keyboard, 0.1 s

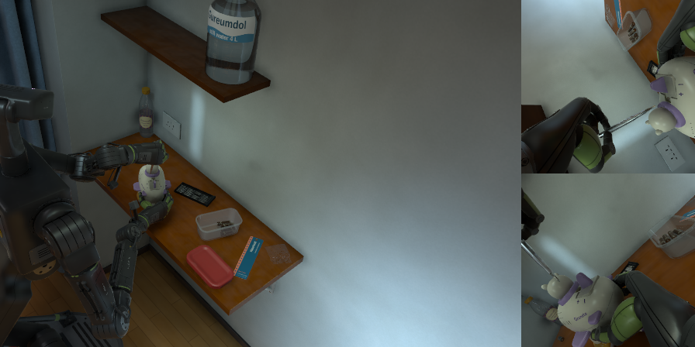R -225 1191 1293, -30 11 95, 96 3 29, 73, tips 16 3 125, 21 92 126, 4 90 125, -12 85 121, -28 104 102. L -216 1000 1317, 9 26 96, -99 -10 12, 0, tips 17 -38 105, 19 -54 108, 6 -45 62, -10 -44 56, -22 -42 51. Base. Camera 1271, 9 62 78, 99 -14 0

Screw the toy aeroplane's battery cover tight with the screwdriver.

R> x14 L> thumb -1 3 3 index -1 -2 4
